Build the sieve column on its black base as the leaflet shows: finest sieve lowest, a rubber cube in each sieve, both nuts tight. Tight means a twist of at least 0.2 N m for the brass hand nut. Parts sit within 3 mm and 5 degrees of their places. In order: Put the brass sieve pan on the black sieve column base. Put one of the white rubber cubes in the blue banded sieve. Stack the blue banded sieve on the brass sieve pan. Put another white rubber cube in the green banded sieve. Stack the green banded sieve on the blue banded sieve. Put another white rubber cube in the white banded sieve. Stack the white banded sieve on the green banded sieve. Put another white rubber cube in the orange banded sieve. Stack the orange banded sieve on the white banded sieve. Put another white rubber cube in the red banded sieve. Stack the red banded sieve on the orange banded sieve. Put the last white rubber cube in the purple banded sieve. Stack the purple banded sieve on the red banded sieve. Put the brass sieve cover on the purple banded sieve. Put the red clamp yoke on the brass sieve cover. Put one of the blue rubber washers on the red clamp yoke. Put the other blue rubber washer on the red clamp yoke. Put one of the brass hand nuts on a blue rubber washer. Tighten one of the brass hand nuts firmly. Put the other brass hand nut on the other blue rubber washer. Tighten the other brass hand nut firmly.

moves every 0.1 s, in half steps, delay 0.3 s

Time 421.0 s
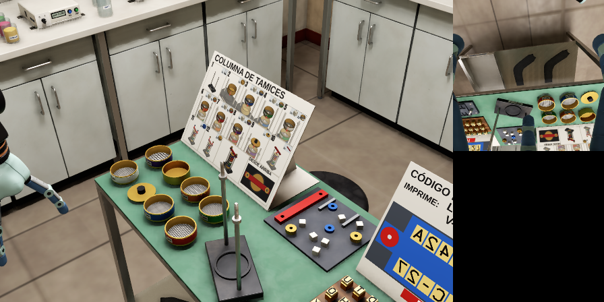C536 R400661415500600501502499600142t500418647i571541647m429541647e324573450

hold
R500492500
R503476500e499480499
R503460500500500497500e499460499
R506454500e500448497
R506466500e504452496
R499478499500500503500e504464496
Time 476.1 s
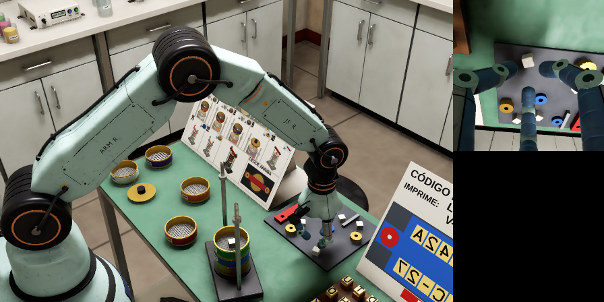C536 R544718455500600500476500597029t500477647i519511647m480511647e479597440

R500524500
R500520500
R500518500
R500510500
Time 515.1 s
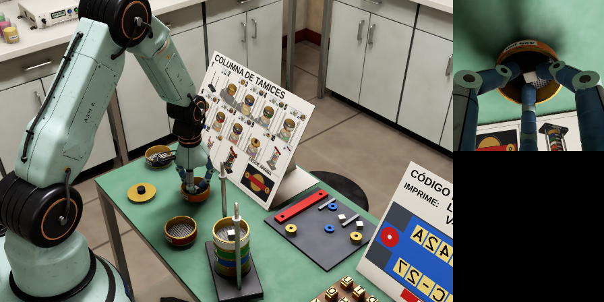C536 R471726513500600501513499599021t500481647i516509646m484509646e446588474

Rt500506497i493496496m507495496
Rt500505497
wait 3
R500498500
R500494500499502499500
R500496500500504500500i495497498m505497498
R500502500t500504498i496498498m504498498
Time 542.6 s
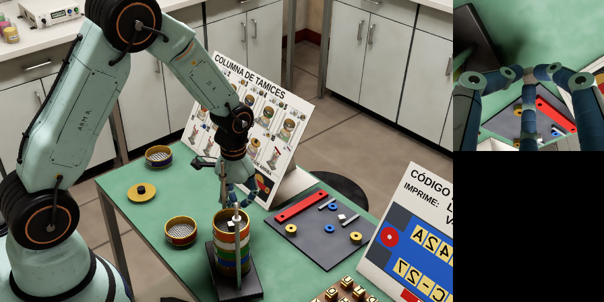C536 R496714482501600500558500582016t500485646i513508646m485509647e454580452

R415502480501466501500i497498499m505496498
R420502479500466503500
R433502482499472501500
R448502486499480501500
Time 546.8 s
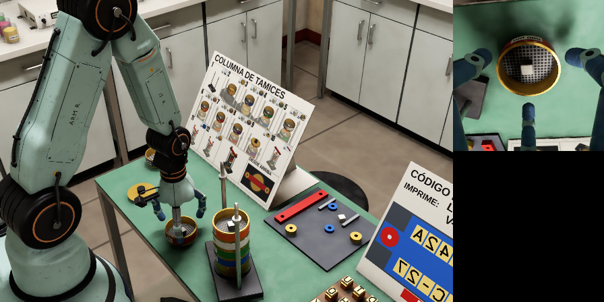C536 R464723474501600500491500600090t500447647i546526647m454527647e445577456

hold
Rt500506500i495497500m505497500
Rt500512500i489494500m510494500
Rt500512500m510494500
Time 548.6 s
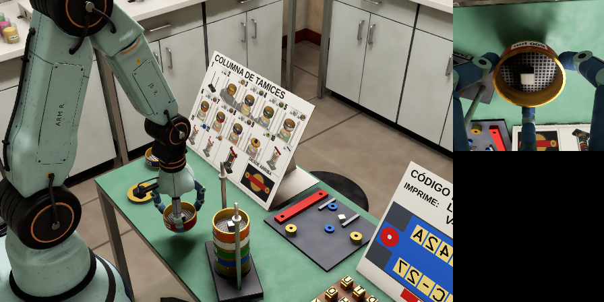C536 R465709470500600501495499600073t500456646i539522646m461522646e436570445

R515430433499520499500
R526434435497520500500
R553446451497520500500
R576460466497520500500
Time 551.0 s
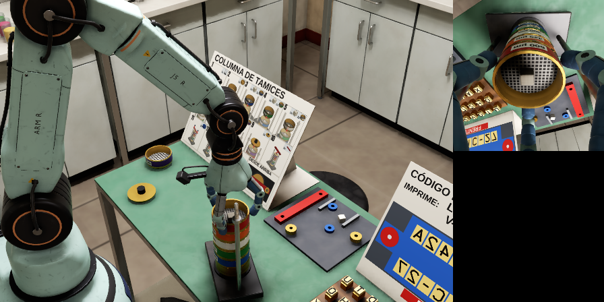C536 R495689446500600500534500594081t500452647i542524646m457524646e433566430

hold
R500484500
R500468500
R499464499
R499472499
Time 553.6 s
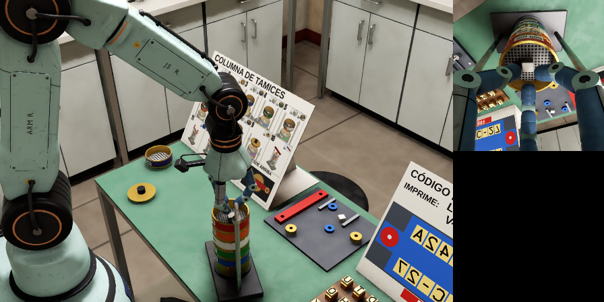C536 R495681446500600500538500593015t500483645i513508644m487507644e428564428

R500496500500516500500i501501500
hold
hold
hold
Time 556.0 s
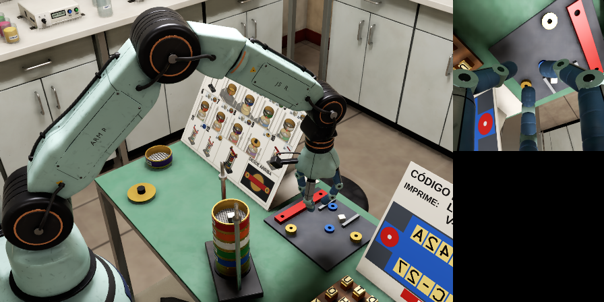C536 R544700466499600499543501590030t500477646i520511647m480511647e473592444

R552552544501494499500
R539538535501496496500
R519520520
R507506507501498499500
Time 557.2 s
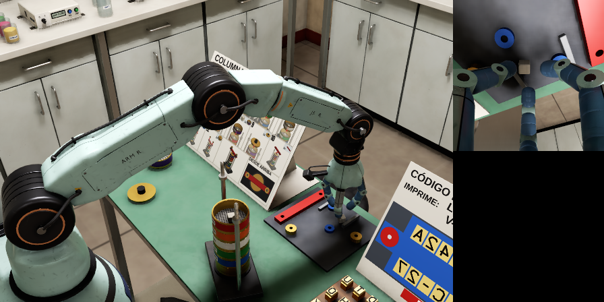C536 R563723482500600500535500594033t500475646i521512647m479512647e489622454

hold
R500504500
Rt500505500i495498500m505497500
hold
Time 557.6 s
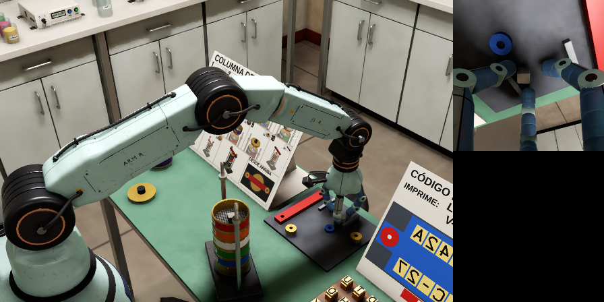C536 R563727483500600500535500594034t500475646i522512647m479512647e490624454

Rt500505500i495497500m505497500
Rt500505500i495497500m505497500
Rt500505500
Rt500503499i496498498m505497498
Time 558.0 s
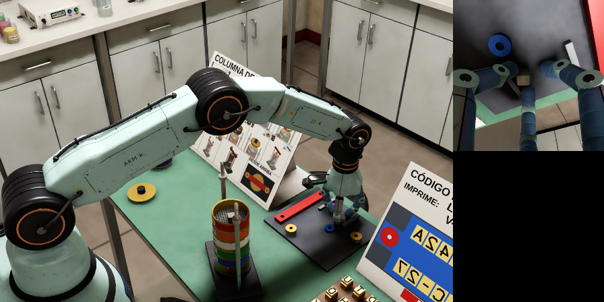C536 R563727483500600500535500594025t500479646i518511647m482510647e490624454

Rt500504497i494497496m507495495
hold
Rt500507498i495497498m506494497
Rt500507498m503494499
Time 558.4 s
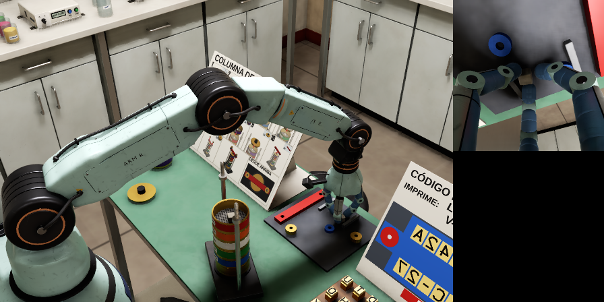C536 R563727483500600500535500594017t500482647i513508646m486510647e490624454

Ri498498500m502494499
Rt500505498i500499500m500494499
R499500501
R496498504
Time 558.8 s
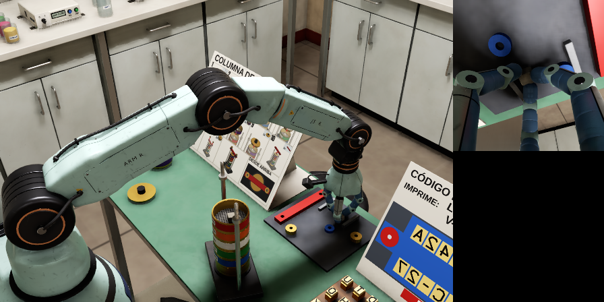C536 R563727483500600500535500594013t500483646i509506644m489509646e490624454

R493496507
R492498509
R492502509t500504499m501496499
R495504506t500501500i500499500m500499500
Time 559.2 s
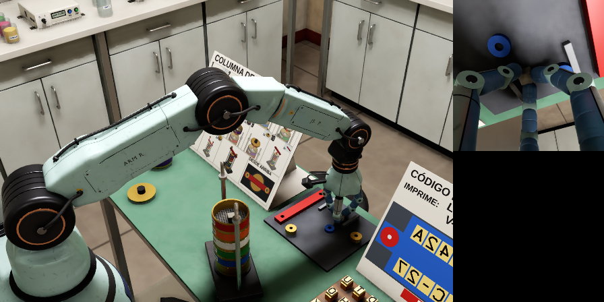C536 R562727483500600500535500594013t500483647i510506644m487509646e490623455

Rt500499500i501501500m499501500
Rt500497499i503502500m497502500
Rt500495499i505503500m495502499
Rt500493500i509505502m492503500
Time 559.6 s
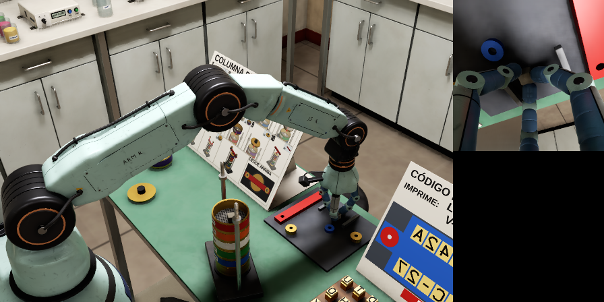C536 R561727485500600500535500594014t500482647i510506644m487509646e489623455

Rt500496500i508505502
Ri506503502m496501501
R500496500i504502501
R500480500500502500500
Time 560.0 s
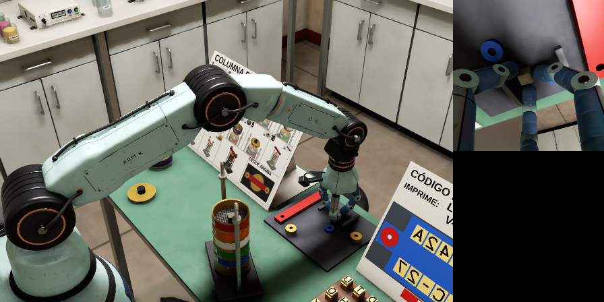C536 R561727485500600500535500594028t500476646i516510645m481512646e489623455

R500466500500504500500i499500500m501499500
R500466497500512500500t500503499i495497498m505497498
R503476494500522500500t500499500i500499500m501499500
R503484494500528500500t500503499i497498498m504497498
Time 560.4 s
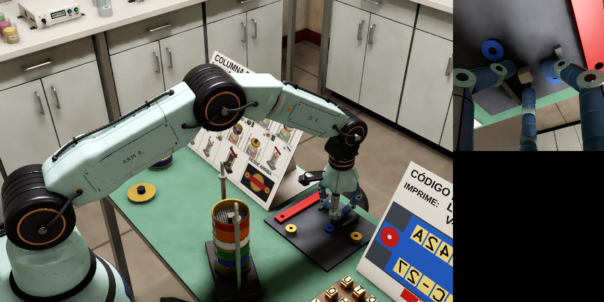C536 R561724485500600500536500593033t500475646i521512647m478513647e488621455

R504488496500528500500t500499501i502501501m499500501
R503492497500522500500t500502500i497499500m503498499
R501494496500516500500t500504499i495497498m505497498
Rt500500501i501501501m498501501
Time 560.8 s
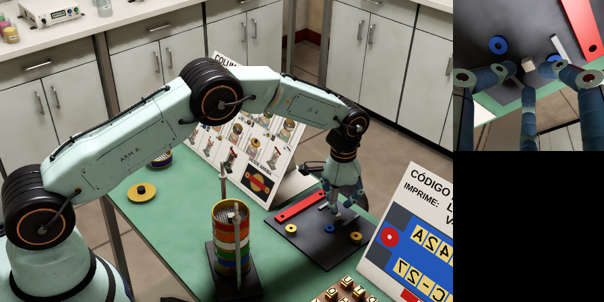C536 R561720484500600500549500587029t500476646i519510646m481511646e488619454

Rt500499501
hold
hold
R500502503500486500500
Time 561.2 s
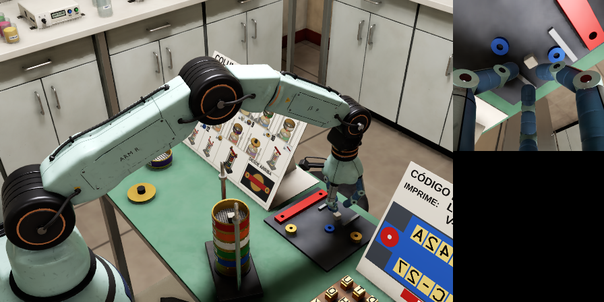C536 R561718483500600500559500581025t500478646i517510646m483510646e488618454

R500506503500472500500
R499508504500466500500i501500500
R499512504500466500500
R500522503500472500500
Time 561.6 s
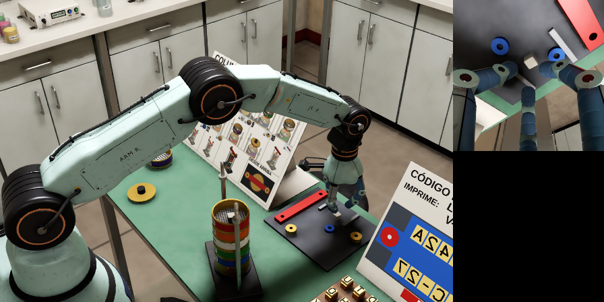C536 R561719483500600500553500585029t500477647i519511647m480511647e488618454

R501532501500482500500
R501532501
R500528500500498500500
R500514500
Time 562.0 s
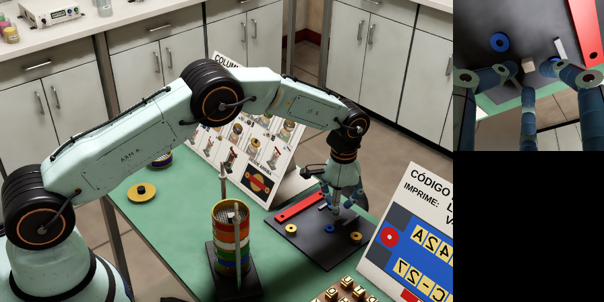C536 R561722484500600500534500594030t500477647i520511647m480511647e488620454

hold
hold
Rt500505500i495497500m505497500
hold
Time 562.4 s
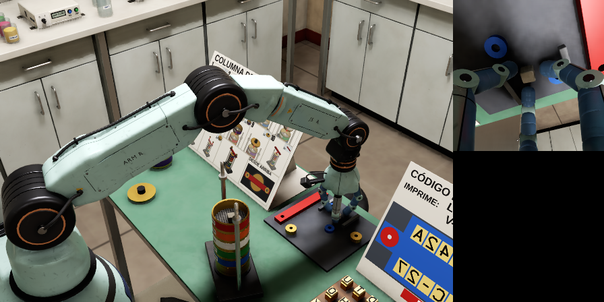C536 R561727484500600500531500595030t500477647i520511647m480511647e489623455

Rt500505500i495497500m505497500
Rt500505500i495497500m505497500
Rt500505500i495497500m505497500
Rt500500499i497499499m501500499
Rt500504498i495497497m506497497
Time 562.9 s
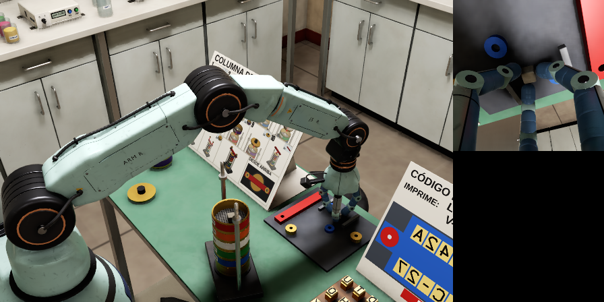C536 R561727484500600500531500595019t500483647i515508647m485509647e489623455

Rt500507497i492496495m509495495
Rt500506498i494497497m507496497
Rt500504498i496497498m506496497
hold
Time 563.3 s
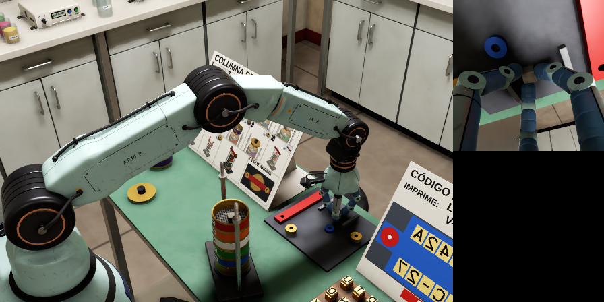C536 R561727484500600500531500595016t500483647i513508647m486508647e489623455

hold
R500490500m505496497
R500474500
R499458499
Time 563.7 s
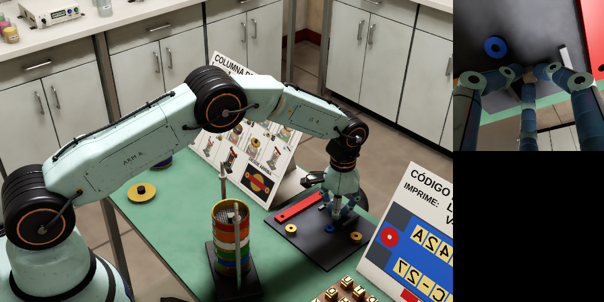C536 R561727484500600500531500595015t500484647i513507647m486508647e489623455

R499452499
R500464500
R501482501
hold
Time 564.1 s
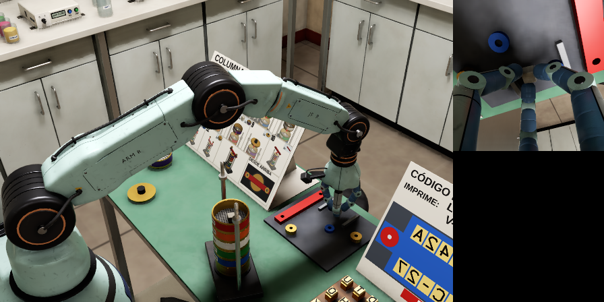C536 R561722484500600500531500595015t500484647i513507647m486508647e488620454

hold
R469494504
R437486510500498500500
R414476514500496500500
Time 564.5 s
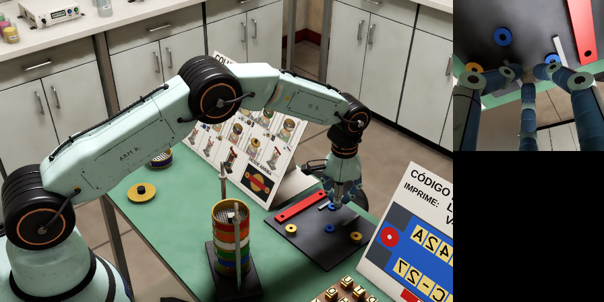C536 R561717484500600500531500595015t500484647i513507647m486508647e487618454

R403476518t500506498i494497497m506495497
R399478522499496501500i493497497
R398478527t500506497m507495496
R401482529500496500500t500506497
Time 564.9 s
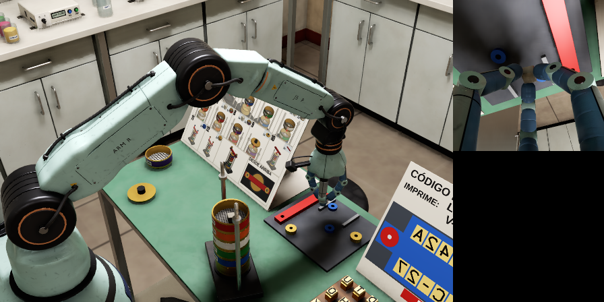C536 R550714486500600500530500595015t500484647i513507647m486508647e481607455

R403486533
R404490540500496503500i494496497
R408494549500496503500
R411500554
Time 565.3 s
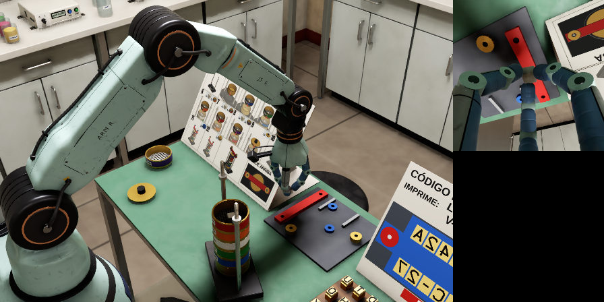C536 R525709492501600500527500596015t500484647i513508647m486507647e465590457

R417506560501496501500
R418508564
R420510565500496503500
R417510565
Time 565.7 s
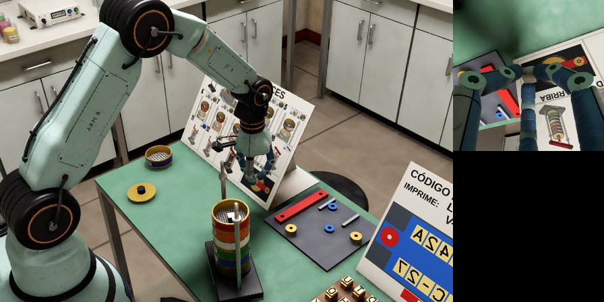C536 R508708501501600500525500597015t500484647i513507647m486507647e457586460

R417508565500496500500
R417508565
R419508567501496501500
R419506567501496501500
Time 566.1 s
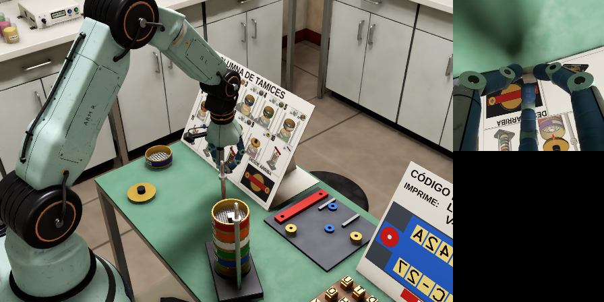C536 R490710515500600500522500597015t500484647i513507647m486507647e449586467

R417506565501496501500
R418508564501496501500
R417508565501496501500
R418506564
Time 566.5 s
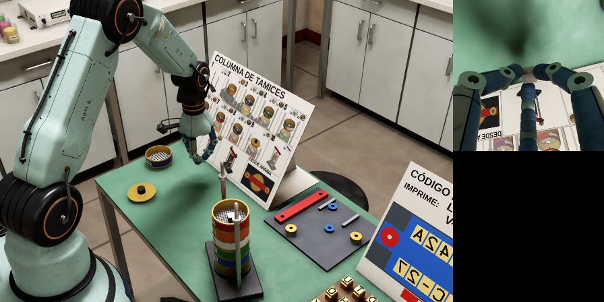C536 R469712531501600499519500598015t500484647i513507647m486507647e439587477

R421506564501496501500
R432506555
R448506540
R471502523i494495497m506494497
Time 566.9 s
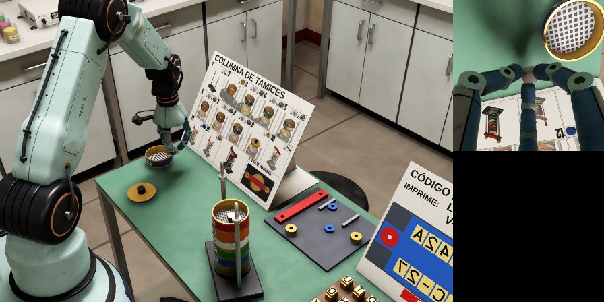C536 R451714545501600500517500599015t500484647i513507647m486507647e431591484

hold
R500500500500498500500
hold
hold
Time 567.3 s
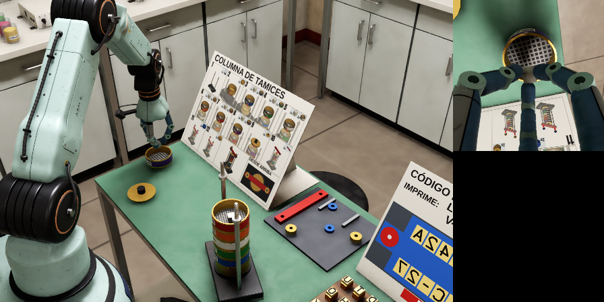C536 R441714552500600500516500599015t500484647i513507647m486507647e428593488

R501522499501500501500
R500542497
R500546497
R500538500
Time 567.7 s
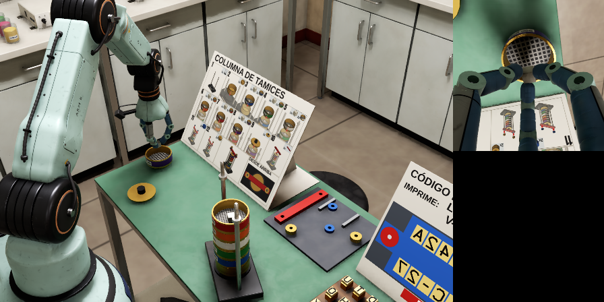C536 R442715552500600500515500599015t500484647i513507647m486507647e428594488

R500528500
R500522500t500505498i496497498m505496498
Rt500502499i499499499m502499499
R500504500t500499500i501501500m499500500
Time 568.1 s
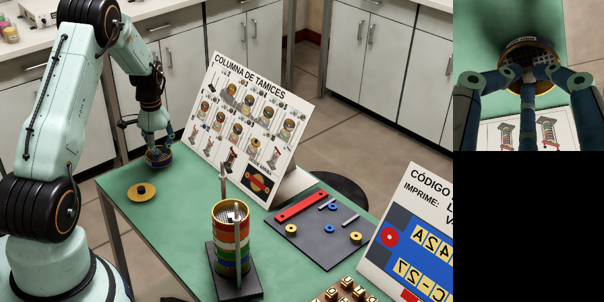C536 R442724552500600500515500599015t500484647i513507647m486507647e429598492

Rt500498500i502501500m498501500
Rt500498500
hold
R500500500
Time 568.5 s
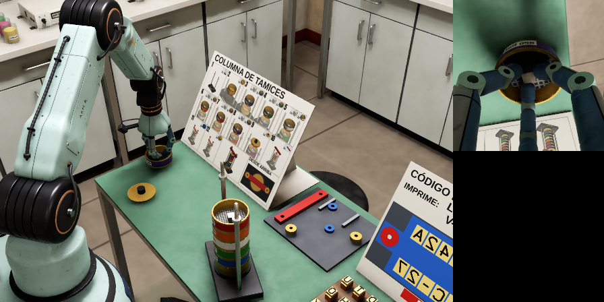C536 R442726552500600500515500599017t500483647i514507647m485508647e429599492

Rt500501500
R500498500t500499500i503501500m496502500
R500488500
R500478500i503502500
R500472500m500501500
